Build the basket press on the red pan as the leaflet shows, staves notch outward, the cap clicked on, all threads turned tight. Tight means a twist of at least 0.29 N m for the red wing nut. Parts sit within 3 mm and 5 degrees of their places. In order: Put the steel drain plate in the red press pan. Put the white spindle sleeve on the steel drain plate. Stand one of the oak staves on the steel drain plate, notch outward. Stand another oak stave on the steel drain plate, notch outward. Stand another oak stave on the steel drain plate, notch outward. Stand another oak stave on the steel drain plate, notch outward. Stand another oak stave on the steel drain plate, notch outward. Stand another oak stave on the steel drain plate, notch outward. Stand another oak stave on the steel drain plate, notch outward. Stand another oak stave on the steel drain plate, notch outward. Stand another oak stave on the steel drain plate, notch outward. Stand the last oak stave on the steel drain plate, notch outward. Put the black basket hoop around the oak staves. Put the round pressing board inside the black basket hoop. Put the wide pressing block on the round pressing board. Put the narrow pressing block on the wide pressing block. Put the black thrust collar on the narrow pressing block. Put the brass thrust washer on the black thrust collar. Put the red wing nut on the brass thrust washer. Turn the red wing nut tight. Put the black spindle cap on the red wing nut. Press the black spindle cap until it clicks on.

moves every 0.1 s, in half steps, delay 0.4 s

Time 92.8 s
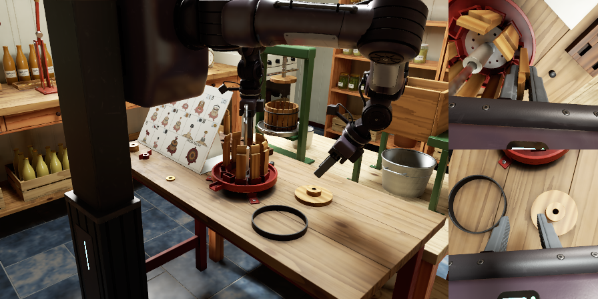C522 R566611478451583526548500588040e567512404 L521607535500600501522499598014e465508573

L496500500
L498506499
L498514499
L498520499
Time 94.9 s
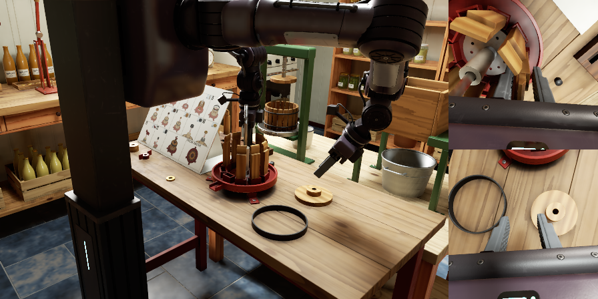C522 R566611478451583526548500588040e568511404 L521615534500600501520499598026e467512572

L498434527500510500500
L500450556500518500509e478456510
L495462588500524500500e464458518
L489466614500526500500e454464524
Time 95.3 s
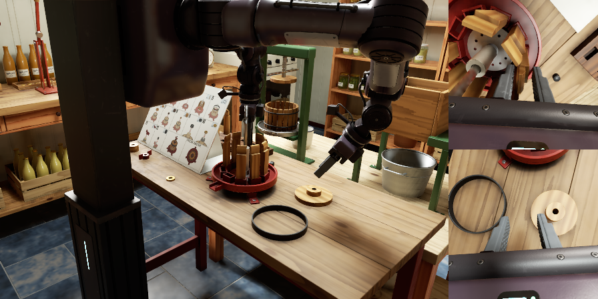C522 R566611478451583526548500588040e568511404 L521608534500600501520499598026e466508573

L479472624500526500500e448474525
L468480623500526500500e447480523
L457490618500524500500e448486521
L449500616500524500500
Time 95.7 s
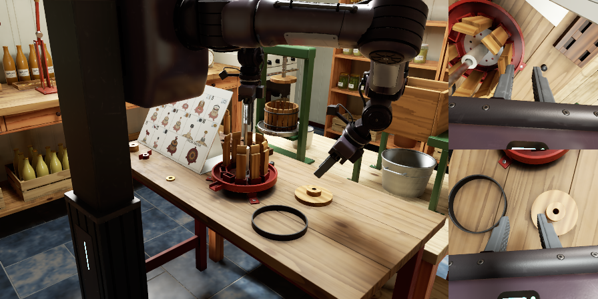C522 R566611478451583526548500588040e568512404 L521596545500600501532499595029e460498576

L441512614500524500500
L437522609500522500500
L436532602501522498500
L438538591503520499500e463532516
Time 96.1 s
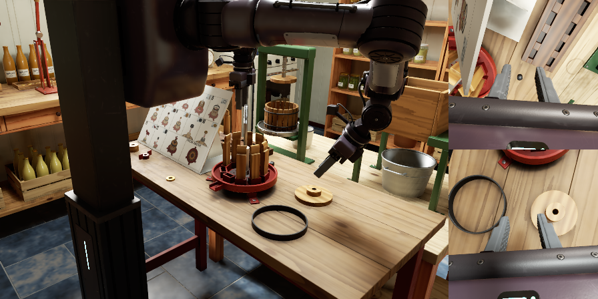C522 R566611478451583526548500588040e568512404 L515592573500600500550500587035e447493582

L446538573502518501500e471542513
L456536555500514500500e483536509
L473528535500512500500
L484520519502510501500
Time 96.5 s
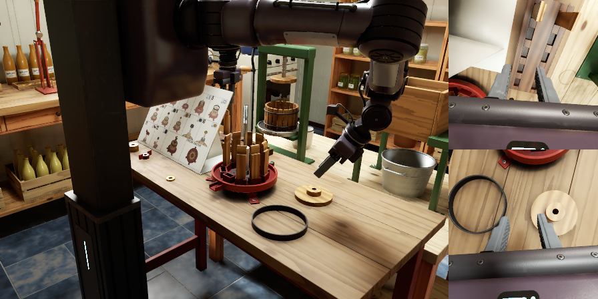C522 R566611478451583526548500588040e568511404 L502597597500600499564500577035e435494586

hold
hold
L498498499
hold
